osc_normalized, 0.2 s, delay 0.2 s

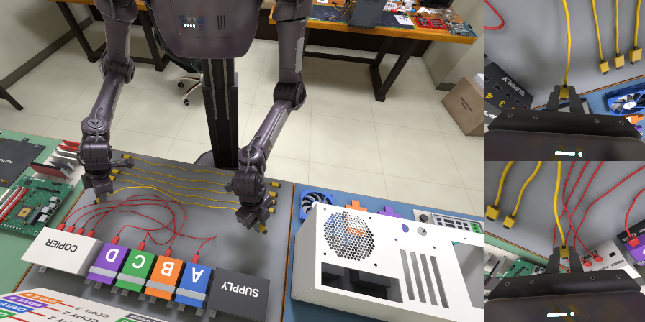R 443 -380 835, 22 -32 -92, 81 59 0, 17. L 536 162 830, 20 22 -95, -73 68 0, 17. Base. Camera 782 101 1540, -58 0 -82, -1 100 1

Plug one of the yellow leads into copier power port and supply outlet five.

[0.104, 0.046, -0.002, 0.008, -0.014, 0.260, 1.00, 0.095, -0.131, -0.002, -0.006, 0.009, -0.344, 1.00, 0.000, 0.000, 0.000]
